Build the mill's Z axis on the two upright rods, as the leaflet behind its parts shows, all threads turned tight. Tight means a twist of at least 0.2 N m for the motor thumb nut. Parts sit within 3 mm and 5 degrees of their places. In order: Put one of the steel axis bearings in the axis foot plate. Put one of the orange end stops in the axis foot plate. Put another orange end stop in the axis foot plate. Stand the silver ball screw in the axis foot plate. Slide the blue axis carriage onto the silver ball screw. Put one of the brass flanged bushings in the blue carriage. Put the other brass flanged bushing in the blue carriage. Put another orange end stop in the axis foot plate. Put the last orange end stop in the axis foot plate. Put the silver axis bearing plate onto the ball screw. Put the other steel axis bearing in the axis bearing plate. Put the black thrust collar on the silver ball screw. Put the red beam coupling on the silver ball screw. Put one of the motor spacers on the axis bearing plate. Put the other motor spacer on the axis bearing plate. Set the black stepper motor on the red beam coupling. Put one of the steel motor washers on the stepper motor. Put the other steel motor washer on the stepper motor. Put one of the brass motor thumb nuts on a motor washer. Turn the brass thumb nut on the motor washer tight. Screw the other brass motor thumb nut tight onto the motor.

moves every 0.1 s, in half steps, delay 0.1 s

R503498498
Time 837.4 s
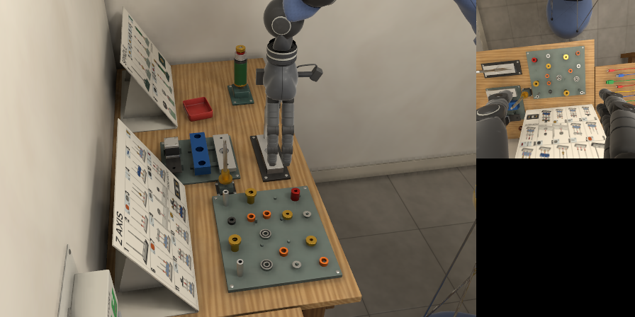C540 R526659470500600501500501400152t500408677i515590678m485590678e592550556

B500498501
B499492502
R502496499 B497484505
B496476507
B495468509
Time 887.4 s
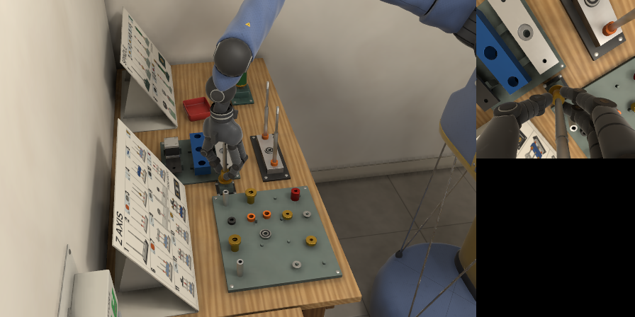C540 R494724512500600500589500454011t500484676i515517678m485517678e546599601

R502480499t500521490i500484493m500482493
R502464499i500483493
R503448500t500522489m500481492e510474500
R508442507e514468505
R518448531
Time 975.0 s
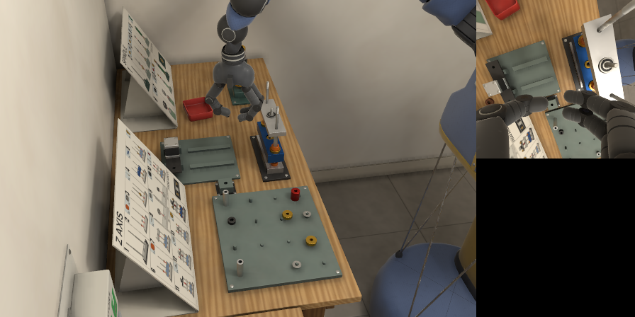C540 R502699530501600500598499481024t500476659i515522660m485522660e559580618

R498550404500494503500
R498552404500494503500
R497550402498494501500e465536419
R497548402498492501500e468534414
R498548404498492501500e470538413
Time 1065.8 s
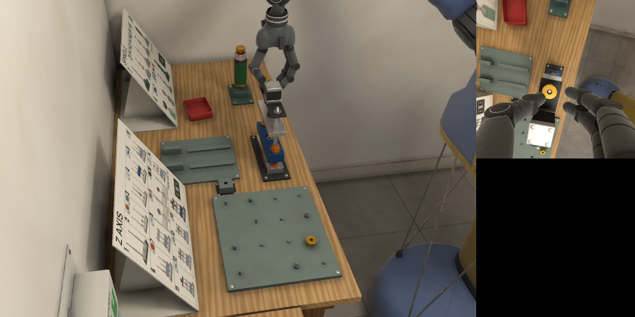C540 R529681565499600500595501531038t500465678i515525678m485524678e588572657

R441500501t500508498i500501500e474504475
R467496442t500502499e461492447
R510496416e467488449
R548496444t500499500m500488498e494496489
R565496494i500495499m500491498e522506533
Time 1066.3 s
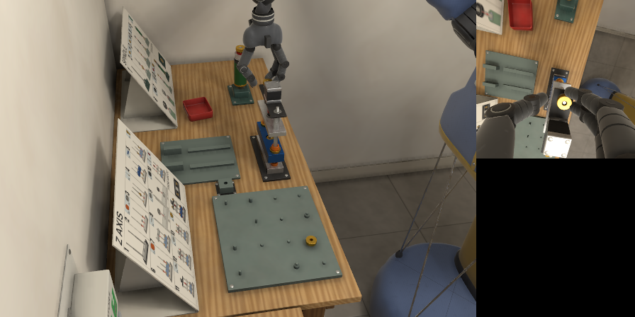C540 R523682560500600501595499530035t500474676i515534679m485529678e583570649

R538498551i500493499m500498500e537518560
R494498579i500498500e533522558
R456502555e503516520
R441500501t500508498e474504475
R466498441t500502500e461490447
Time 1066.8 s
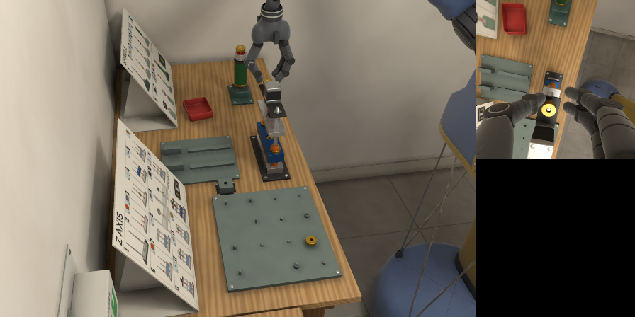C540 R523682570500600500595500530031t500472677i515525678m485525678e585573655

R510496416
R550494443m500488497
R564496489m500490498
R530498520i500494499m500498500
R486498528i500498500
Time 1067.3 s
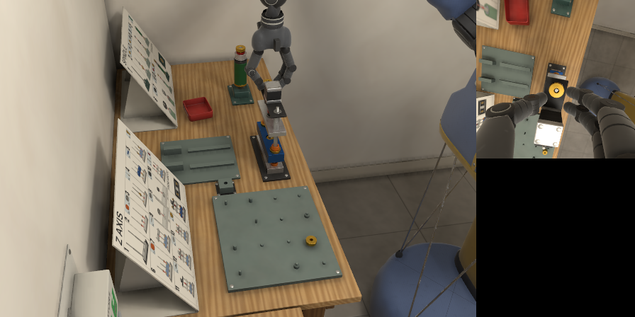C540 R530682561499600501595500530030t500473677i515527678m485524678e584572653

R475500516
R489500506e501500502
R502496499
hold
hold
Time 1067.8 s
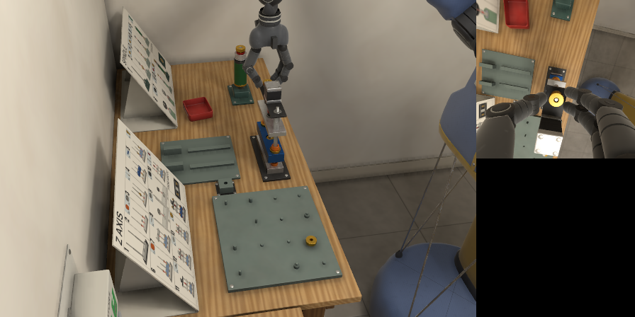C540 R526682564500600500595500530030t500473677i515525678m485525678e585572653

hold
R509498528
R511496552
R483494535
R456496491
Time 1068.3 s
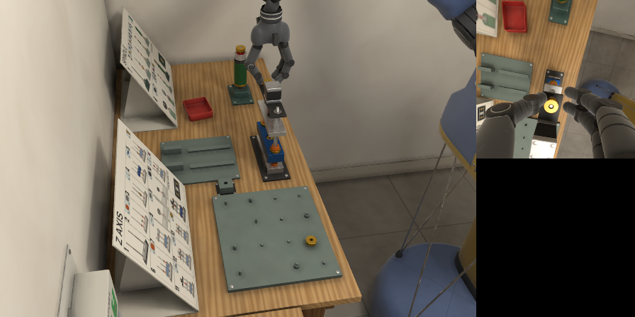C540 R526682571500600500595500530030t500473677i515525678m485525678e587574658

R470500440e462490449
R511498417e470484450
R548496444m500490498e496492488
R562496493m500492498e521506532
R537498550i500495498m500498499e534518559
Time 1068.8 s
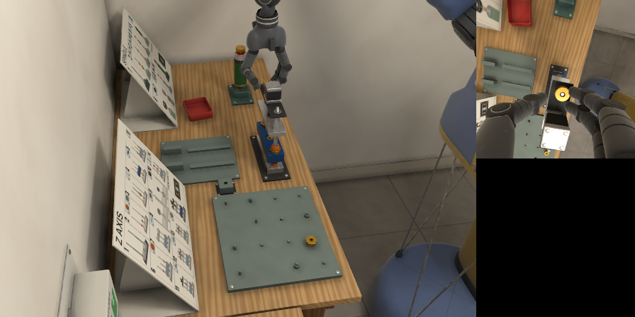C540 R527682560500600501595500530032t500473677i515528679m485526678e584571652

R494498579i500498499e531524559
R458502554m500501500e504516519
R444500502t500509498e477504475
R470496443t500502499i500501500e462492449
R512496416e467488452
